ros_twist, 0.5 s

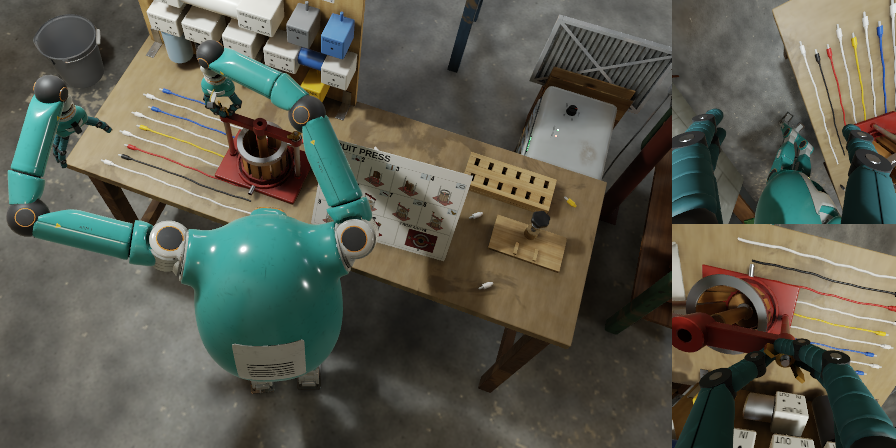R 493 108 257, -2 -1 -100, 18 98 -1, 8, tips 0 -17 145, 12 -2 141, -12 19 147. L 359 469 315, 1 0 -100, 64 -77 1, 126, tips 0 75 145, 12 -74 147, -12 -74 147. Base. Camera -621 -98 1771, 44 -5 -90, -7 -100 3

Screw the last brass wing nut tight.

right_twist: {linear: {x: 0.000, y: 0.000, z: 0.000}, angular: {x: 0.00, y: 0.00, z: 0.00}}
right_gripper: {position: 0.047}
right_thumb: {thumb_x: 0.000, thumb_y: -0.027, thumb_z: 0.001}
right_index: {index_x: 0.000, index_y: 0.077, index_z: 0.007}
right_middle: {middle_x: 0.000, middle_y: 0.019, middle_z: -0.001}
left_twist: {linear: {x: 0.000, y: 0.000, z: 0.000}, angular: {x: 0.00, y: 0.00, z: 0.00}}
left_gripper: {position: 0.126}
left_thumb: {thumb_x: 0.000, thumb_y: 0.000, thumb_z: 0.000}
left_index: {index_x: 0.000, index_y: 0.000, index_z: 0.000}
left_middle: {middle_x: 0.000, middle_y: 0.000, middle_z: 0.000}
cmd_vel: {linear: {x: 0.000, y: 0.000}, angular: {z: 0.000}}
